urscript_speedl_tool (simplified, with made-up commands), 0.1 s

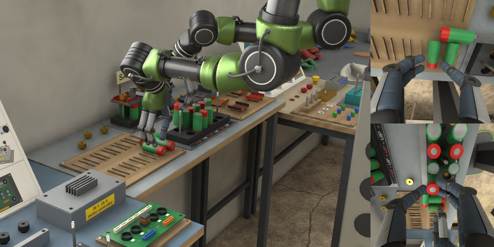R -9 504 1441, 0 100 0, 89 0 -46, 17, tips 0 -18 145, 12 15 146, -12 16 147. L -65 556 1307, 0 100 1, 56 -1 83, 30, tips 0 24 146, 12 -23 146, -12 -23 146. Base. Camera 1463, 1 37 93, 100 -2 0

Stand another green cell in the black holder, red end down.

right: speedl(in_tool([0.001, -0.009, 0.026, 0.00, 0.00, 0.00]), a=5)
right: rq_move(251)
right: set_thumb([0.000, 0.000, 0.000])
right: set_index([0.000, 0.000, 0.000])
right: set_middle([0.000, 0.000, 0.000])
left: speedl(in_tool([0.000, 0.000, 0.000, 0.00, 0.00, 0.00]), a=5)
left: rq_move(194)
left: set_thumb([0.000, 0.000, 0.000])
left: set_index([0.000, 0.000, 0.000])
left: set_middle([0.000, 0.000, 0.000])
set_base([0.000, 0.000, 0.00])
